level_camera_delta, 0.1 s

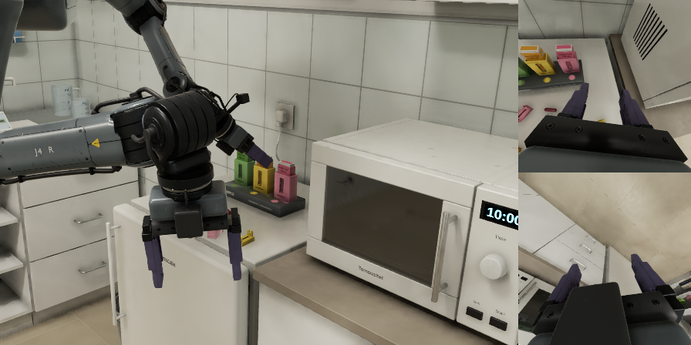R -75 362 664, 8 99 9, -99 9 -8, 94. L 12 402 1331, 68 66 33, 43 0 -90, 56. Base. Camera 615, 1 31 95, 100 -2 0

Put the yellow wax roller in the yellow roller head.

R500500500 L491506505500494500500 B500500500
